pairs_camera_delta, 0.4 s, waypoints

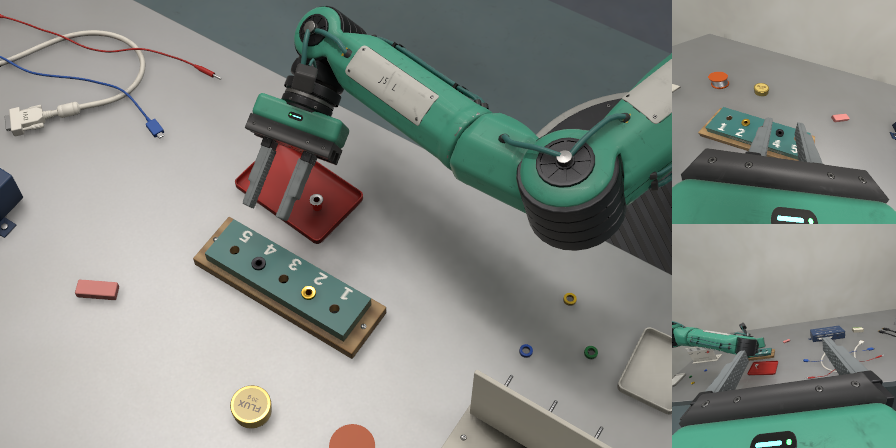R -12 -522 1409, -54 76 -36, -84 -45 32, 110. L -81 -24 1338, -37 93 -4, -90 -34 27, 34. Camera 1223, -6 -53 -84

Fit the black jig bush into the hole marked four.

R: position x=+0 y=+0 z=+0 rotation rx=+0.0 ry=+0.0 rz=+0.0 | L: position x=+5 y=-19 z=-6 rotation rx=+0.0 ry=+0.0 rz=-0.2
